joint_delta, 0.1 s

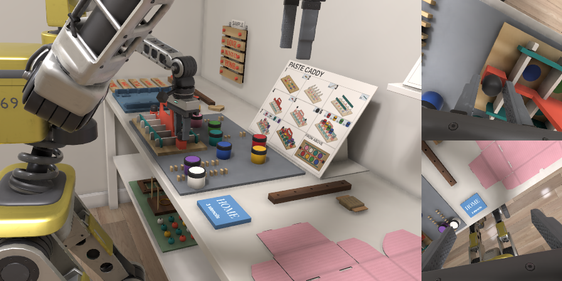R joints 148 33 -122 83 -45 101 -129, 420 -200 408, 0 0 -100, -19 -98 0, 110. L joints 103 75 -117 132 -98 77 -101, 314 283 67, 0 0 -100, -39 92 0, 34. Torso joints 379. Base. Camera 131 -798 487, 23 90 -37, 97 -23 6

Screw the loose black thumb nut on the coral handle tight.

R500500500500500499500500 L480502521500498505769500 B500500500
